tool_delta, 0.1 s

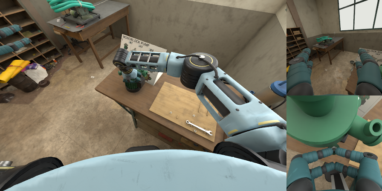R -63 484 426, 14 95 27, 99 -13 -8, 3, tips 19 -10 109, 19 9 110, -19 6 108, -19 -5 108. L -455 146 320, -12 7 99, 98 14 11, 112, tips 19 66 131, 19 -66 131, -19 -66 131, -19 66 131. Base. Camera 674, 0 84 54, 100 0 0

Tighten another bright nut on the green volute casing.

R499496501500500524499t500499499i500501500m500501500r500499500 L500500500i500500500m500500500 B500500500
